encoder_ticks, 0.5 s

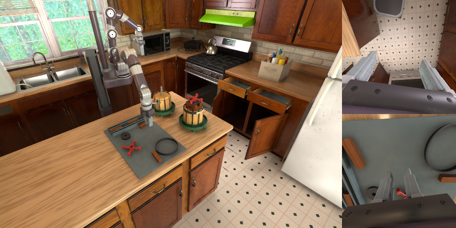R joints 84 51 19 67 0 41 73, 114 -687 1040, 0 -3 -100, 39 -92 2, 26. L joints 0 2 -8 134 1 51 -1, 319 186 1272, 0 -1 -100, 1 100 -1, 94. Torso joints 895. Base. Camera -99 -1649 1777, 30 77 -57, 92 -38 -3
3002,2627,2266,2811,2049,2518,2877,26,2051,2072,1961,3576,2056,2628,2032,94,895,0,0,2048

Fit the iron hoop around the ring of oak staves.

3042,2764,2206,2667,2046,2578,2922,26,2052,2073,1961,3576,2055,2627,2032,94,895,0,0,2048
